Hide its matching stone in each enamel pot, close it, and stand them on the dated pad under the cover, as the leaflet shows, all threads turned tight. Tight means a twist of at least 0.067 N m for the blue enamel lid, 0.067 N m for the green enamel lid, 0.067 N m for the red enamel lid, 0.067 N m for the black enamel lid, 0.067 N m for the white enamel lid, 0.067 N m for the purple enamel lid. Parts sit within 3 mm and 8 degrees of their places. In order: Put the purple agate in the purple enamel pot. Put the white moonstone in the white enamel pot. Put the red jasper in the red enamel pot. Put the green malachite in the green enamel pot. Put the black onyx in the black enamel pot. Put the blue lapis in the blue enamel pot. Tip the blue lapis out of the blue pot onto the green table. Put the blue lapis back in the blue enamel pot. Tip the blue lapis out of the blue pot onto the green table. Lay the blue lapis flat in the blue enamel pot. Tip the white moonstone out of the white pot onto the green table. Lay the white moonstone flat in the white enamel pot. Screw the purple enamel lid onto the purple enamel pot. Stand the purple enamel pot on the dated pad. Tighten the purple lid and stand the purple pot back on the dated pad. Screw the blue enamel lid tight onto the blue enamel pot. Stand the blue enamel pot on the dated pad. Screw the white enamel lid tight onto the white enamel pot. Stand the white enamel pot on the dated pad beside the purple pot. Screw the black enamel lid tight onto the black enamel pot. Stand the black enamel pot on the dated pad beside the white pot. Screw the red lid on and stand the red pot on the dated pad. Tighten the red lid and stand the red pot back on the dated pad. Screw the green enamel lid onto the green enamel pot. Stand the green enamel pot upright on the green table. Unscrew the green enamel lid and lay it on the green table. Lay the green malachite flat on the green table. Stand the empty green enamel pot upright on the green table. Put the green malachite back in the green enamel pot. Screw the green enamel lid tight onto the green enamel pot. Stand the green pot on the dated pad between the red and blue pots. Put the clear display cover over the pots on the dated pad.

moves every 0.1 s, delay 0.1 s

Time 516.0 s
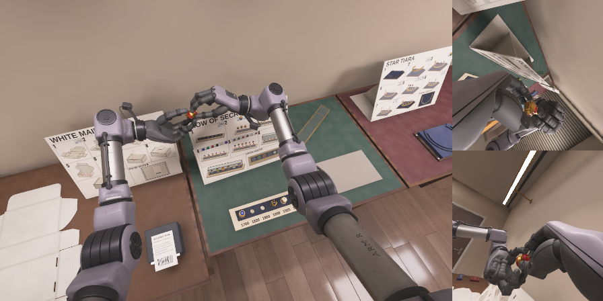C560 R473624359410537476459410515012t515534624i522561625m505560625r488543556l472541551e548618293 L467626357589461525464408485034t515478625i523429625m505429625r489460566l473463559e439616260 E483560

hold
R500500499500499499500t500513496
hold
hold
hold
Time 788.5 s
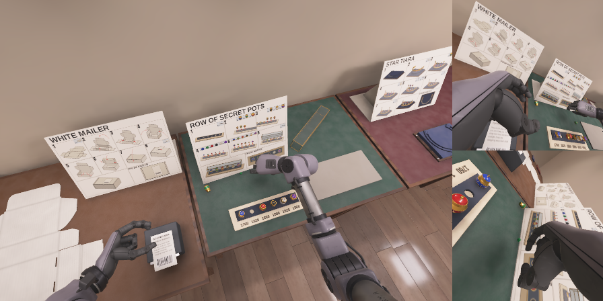C560 R534701345496591542400496498013t516525609i522565610m505544574r489540566l473538559e572649249 L441659272583543535547477415048t515484624i523422626m505422625r489460566l473463559e430642154 E483560

R476512499508488500500t500503499i500496498m500500499r500500499l500500499
R478511499507490500500t500502500i500501500m500500501r500500501l500500501
R479510500508490500500t500502500i500498500m500500499r500501500l500500499
R479509499508490500500i500502501m500500501r500500501l500500501
R481509499507491500500
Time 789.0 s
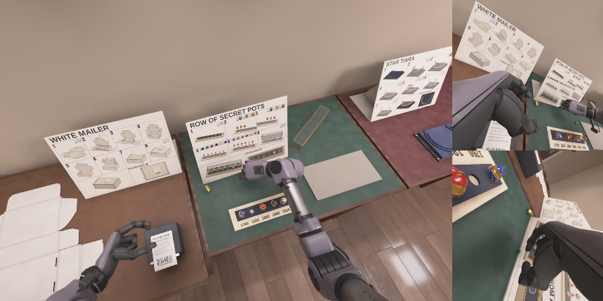C560 R521707345486584553403498477010t516528608i522563609m505544574r489540566l473538559e563650250 L441659272583543535547477415048t515484624i523422626m505422625r489460566l473463559e430642154 E483560

R483507499506493500500
R486506500505494501500
R491504499503496501500
hold
hold
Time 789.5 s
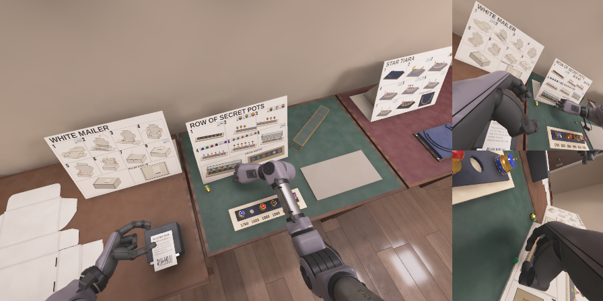C560 R514710345479579558406500467010t516528608i522564609m505544575r489540566l473538560e558649251 L441659272583543535547477415048t515484624i523422626m505422625r489460566l473463559e430642154 E483560

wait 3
R500500500
hold
hold
R499504502
R498508504
R497511506
R497511506
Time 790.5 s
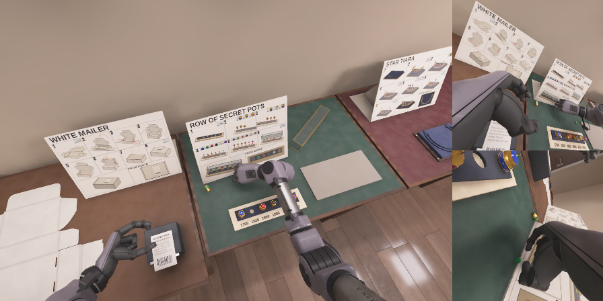C560 R514712346479579558406500467010t516528608i522564609m505544575r489540566l473538560e558649252 L441659272583543535547477415048t515484624i523422626m505422625r489460566l473463559e430642154 E483560

R498510505500500499500
R499509505
R499506504
R499504502
R499502501
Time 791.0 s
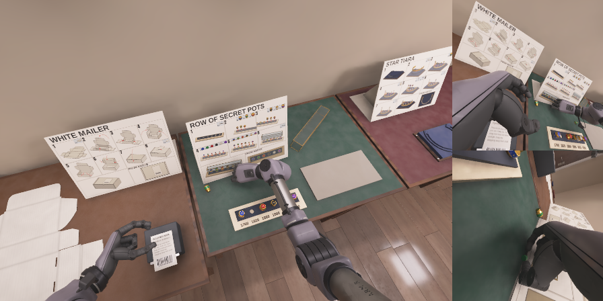C560 R513716348480579558406501467010t516528608i522564609m505544575r489540566l473538560e556647257 L441659272583543535547477415048t515484624i523422626m505422625r489460566l473463559e430642154 E483560

hold
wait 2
Rt500502500i500498500
Rt500505500i500495500
hold
Ri500495500
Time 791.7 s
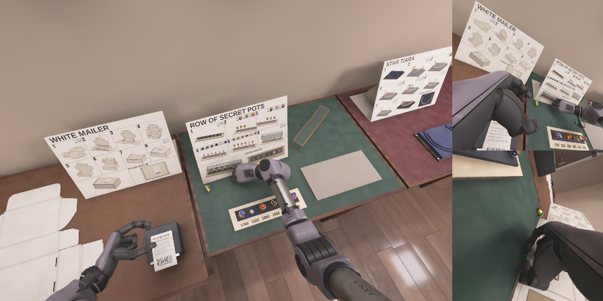C560 R512717348480579558406501467006t516532608i522561610m505544575r489540566l473538560e555647257 L441659272583543535547477415048t515484624i523422626m505422625r489460566l473463559e430642154 E483560

Ri500495500
Rt500502500i500495500
Rt500503500i500495500
Rt500499500i500499499m500500499
Rt500502499i500498498m500500497r500500498l500500498
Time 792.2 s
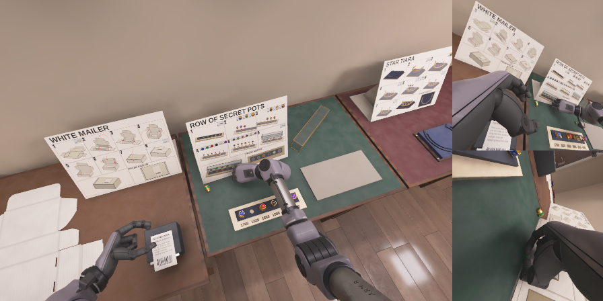C560 R512717348480579558406501467001t516534608i522555610m505544575r489540566l473538560e555647257 L441659272583543535547477415048t515484624i523422626m505422625r489460566l473463559e430642154 E483560

Rr500500497
Rt501504499i500497499m500500497r500500497l500500497
Rm500500497r500500497
Rm500500497r500500497l500500498
Rm500500497r500500497l500500498
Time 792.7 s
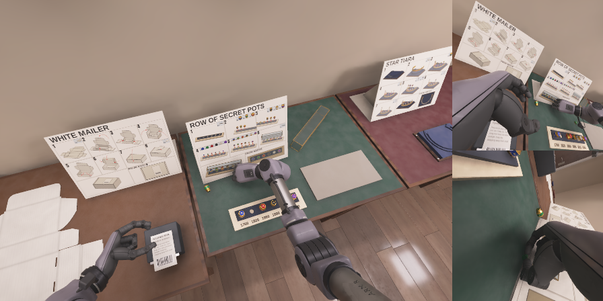C560 R512717348480579558406501467000t515534608i522555609m505544571r489540563l473538557e555647257 L441659272583543535547477415048t515484624i523422626m505422625r489460566l473463559e430642154 E483560

Rm500500497r500501498
R500500500l500501498
R501496498
R501492497
R502490496
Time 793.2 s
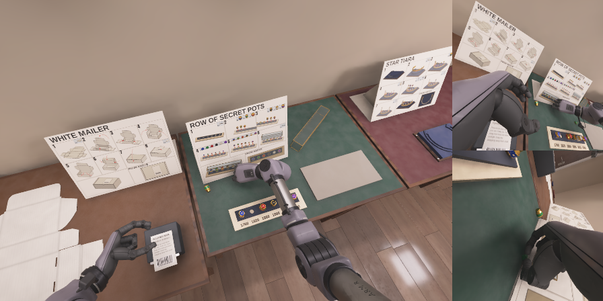C560 R513716348480579558406501467000t516534608i522555609m505544567r488541560l473538554e556647257 L441659272583543535547477415048t515484624i523422626m505422625r489460566l473463559e430642154 E483560

R503490495
R505491496
R507492496
R509494497500499500500
R510495497
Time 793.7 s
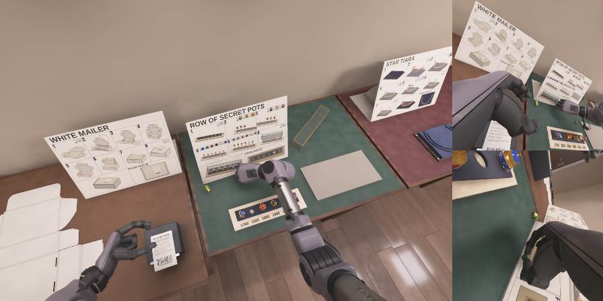C560 R515711346480579558406501466000t516534608i522555609m505544567r488541560l473539554e558649252 L441659272583543535547477415048t515484624i523422626m505422625r489460566l473463559e430642154 E483560

R511497498
R511498498
R512499499500499500500
R512499499
R512499500500499501500
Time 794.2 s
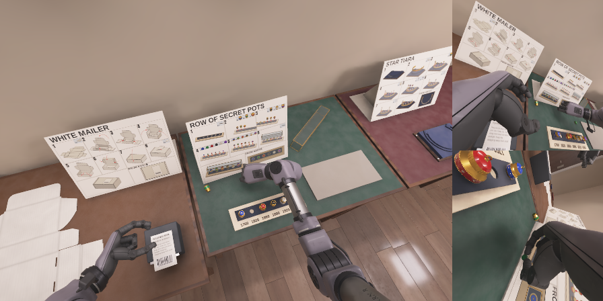C560 R521710345479579558406501465000t516534608i522555609m505544567r488541560l473539554e563649251 L441659272583543535547477415048t515484624i523422626m505422625r489460566l473463559e430642154 E483560

R512499499
R511500499500499500500
R511500499
R512500499500499500500
R512499499
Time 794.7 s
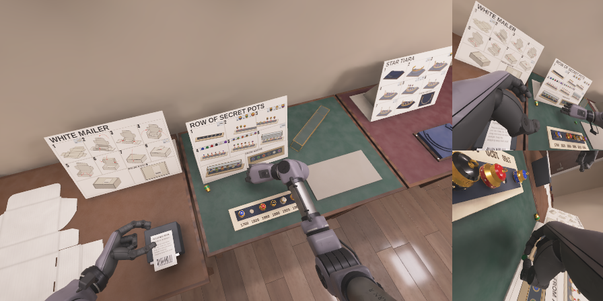C560 R527709344478579558407500464000t516534608i522555609m505544567r488541560l473539554e568649251 L441659272583543535547477415048t515484624i523422626m505422625r489460566l473463559e430642154 E483560

R512500499500499500500
R511500499
R512500499500499500500
R513499499
R512500499500499500500
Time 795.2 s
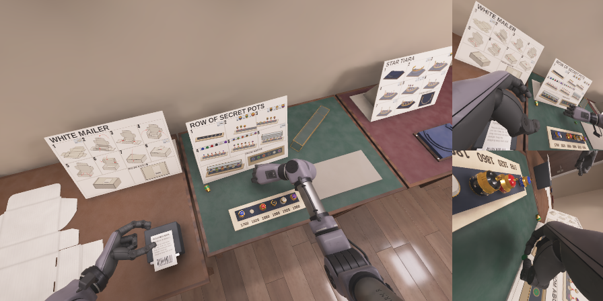C560 R533709344477579557407501462000t516534608i522555609m505544567r488541560l473539554e574648251 L441659272583543535547477415048t515484624i523422626m505422625r489460566l473463559e430642154 E483560

R511500499
R511501499
R512501499t501504498i500498499r500501499
R512502500499499500500
R512502500
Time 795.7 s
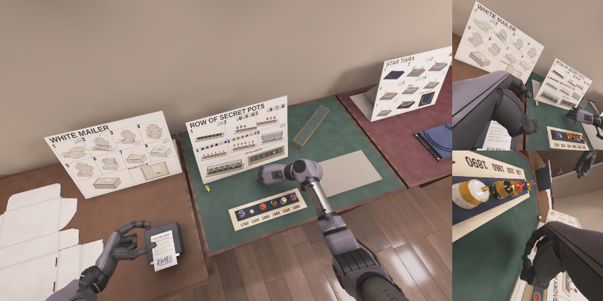C560 R539709343477579557408501462000t516534608i522555610m505544567r488542559l473539554e579647251 L441659272583543535547477415048t515484624i523422626m505422625r489460566l473463559e430642154 E483560

R511503500500499500500
R511506500
R509508500
R507507501
R504504501
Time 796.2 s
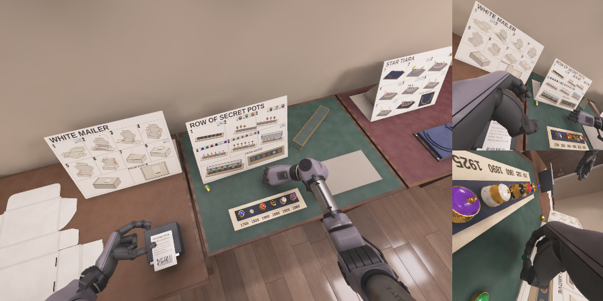C560 R544712343476579556408500461000t516534608i522555610m505544567r488542559l473539554e582646253 L441659272583543535547477415048t515484624i523422626m505422625r489460566l473463559e430642154 E483560

hold
R501500500
hold
hold
hold
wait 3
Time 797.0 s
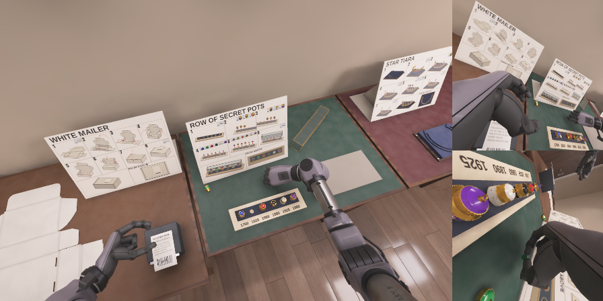C560 R545713343476579556408500461000t516534608i522555610m505544567r488542559l473539554e582646253 L441659272583543535547477415048t515484624i523422626m505422625r489460566l473463559e430642154 E483560

R498502499
R496505498
R495507498
R496507499
R498505500
R500504500
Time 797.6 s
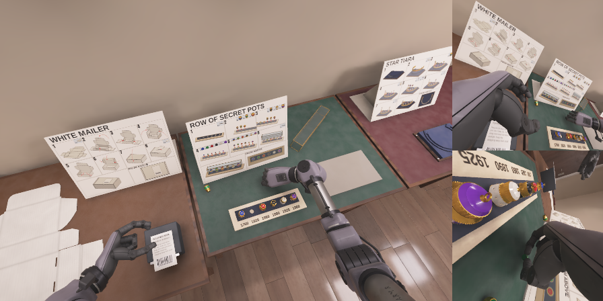C560 R543716343476579556408500461000t516534608i522555610m505544567r488542559l473539554e580646253 L441659272583543535547477415048t515484624i523422626m505422625r489460566l473463559e430642154 E483560

R500503500
hold
hold
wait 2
Rt501503498
Rt500501500i500499500
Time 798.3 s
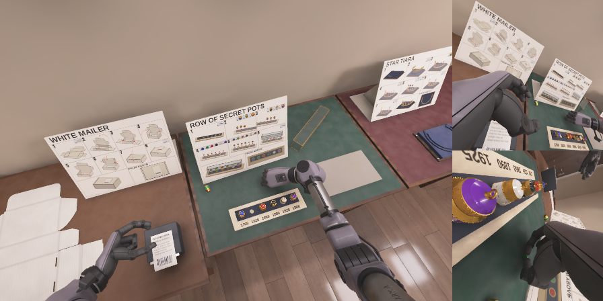C560 R543716343476579556408500461000t516534608i522555610m505544567r488542559l473539554e580646254 L441659272583543535547477415048t515484624i523422626m505422625r489460566l473463559e430642154 E483560

Rt500499500i500501500
hold
Rt500498500i500502500
Rt500497500i500505500m500500502r500499502l500500502
Rt500494500i501508500m500500505r500499504l500499504
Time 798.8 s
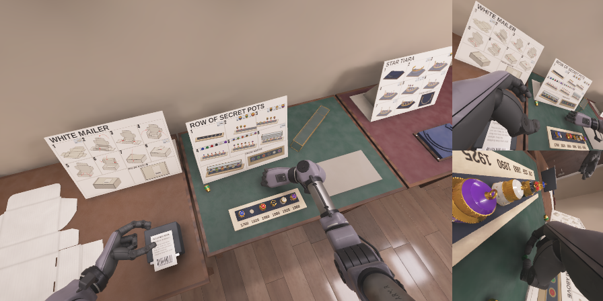C560 R543716343476579556408500461002t516533608i522556610m505544567r488542559l473539554e580646254 L441659272583543535547477415048t515484624i523422626m505422625r489460566l473463559e430642154 E483560

Ri501507500m500500506r500499505l500499504
Rt500497500r500499504l500499503
Rm500500503r500499503l500500502
hold
Rr500500501
hold
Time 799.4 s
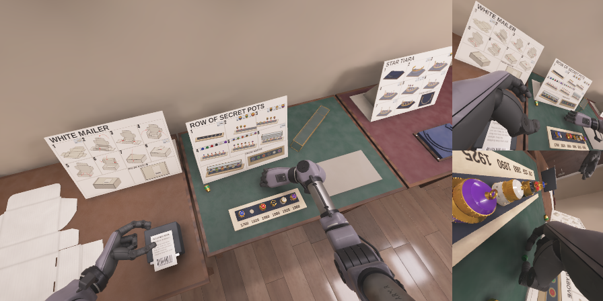C560 R543716343476579556408500461011t515528608i522565610m505543574r489540566l473538559e580646254 L441659272583543535547477415048t515484624i523422626m505422625r489460566l473463559e430642154 E483560

hold
R501497498
R501494497
R503488494
R503483493
R503483493
R502485495
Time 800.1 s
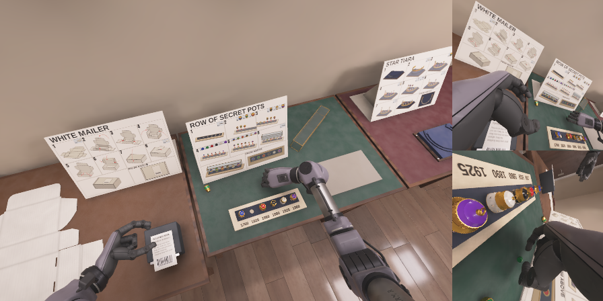C560 R544712341476579556408501461011t515528608i522565610m505543574r489540566l473538559e583646250 L441659272583543535547477415048t515484624i523422626m505422625r489460566l473463559e430642154 E483560

R501491498
R500496499
hold
hold
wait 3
R500493500
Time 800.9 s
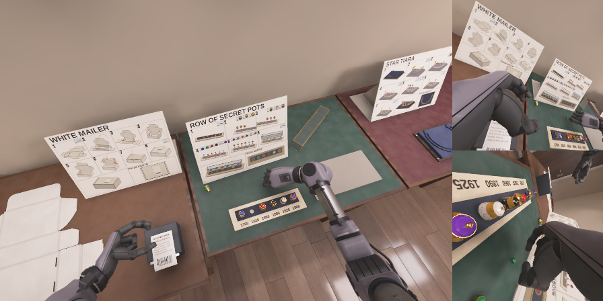C560 R545708339476579556408500461011t515528608i522565610m505543574r489540566l473538559e586646247 L441659272583543535547477415048t515484624i523422626m505422625r489460566l473463559e430642154 E483560

R501487500
R508491502496505497500
R516500504492512494500
R521504506489517492500
R523504506489519492500
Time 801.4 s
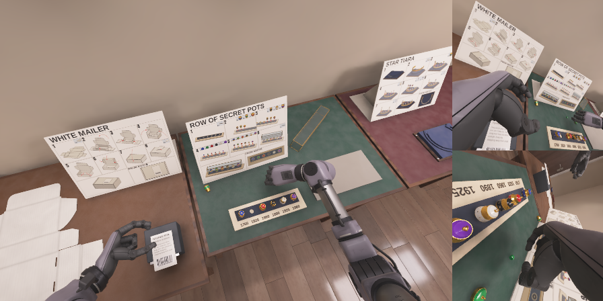C560 R548705340484583554405502468011t515528608i522565610m505543574r489540566l473538559e587646247 L441659272583543535547477415048t515484624i523422626m505422625r489460566l473463559e430642154 E483560

R526502507489522491500
R527501507489524491500
R528500507490527491500
R529499507491529491500
R528498507493530491500
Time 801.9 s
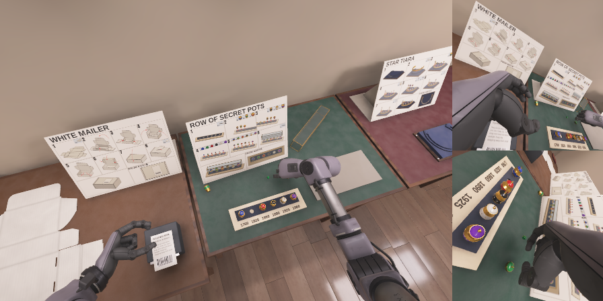C560 R563706343515592536401514506011t515528608i522565610m505543574r489540566l473538559e586646248 L441659272583543535547477415048t515484624i523422626m505422625r489460566l473463559e430642154 E483560

R529497508494531491500
R527496509496531492500
R527495509499532493500
R525494510502533493500
R524495510504533493500
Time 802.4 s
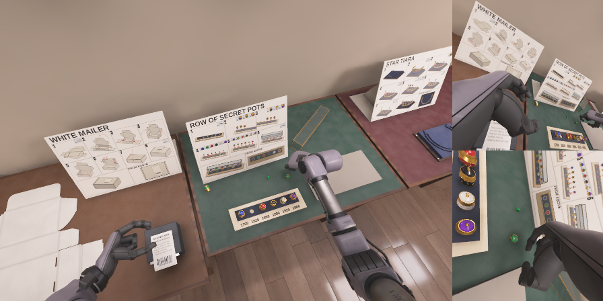C560 R578705346540591512421528554011t515528608i522565610m505543574r489540566l473538559e584646250 L441659272583543535547477415048t515484624i523422626m505422625r489460566l473463559e430642154 E483560

R520494511506531494500
R518494512509531495500
R516495513511529495500
R514495513512526496500
R510494513513523497500
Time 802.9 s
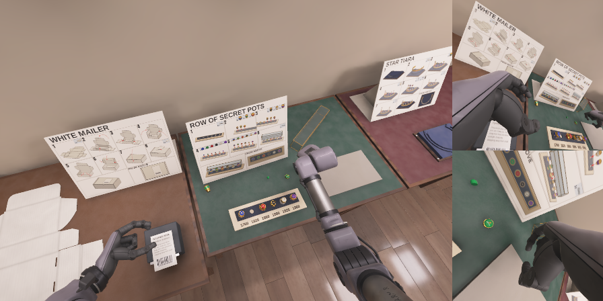C560 R589702352550587496465525590011t515528608i522565610m505543574r489540566l473538559e579647253 L441659272583543535547477415048t515484624i523422626m505422625r489460566l473463559e430642154 E483560

R508495513514521497500
R505496511514518498500
R503495510513514499500
R502496507508509499500
hold
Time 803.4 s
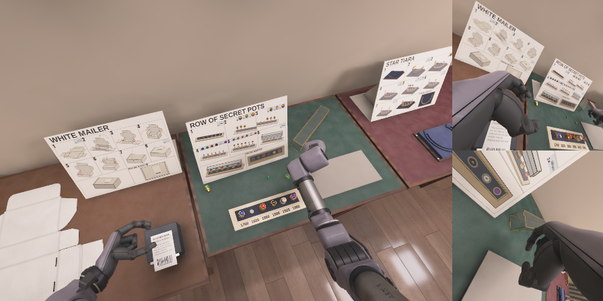C560 R593699358551586498499503600011t515528608i522565610m505543574r489540566l473538559e574647255 L441659272583543535547477415048t515484624i523422626m505422625r489460566l473463559e430642154 E483560

hold
hold
hold
hold
B500503500
B500513500
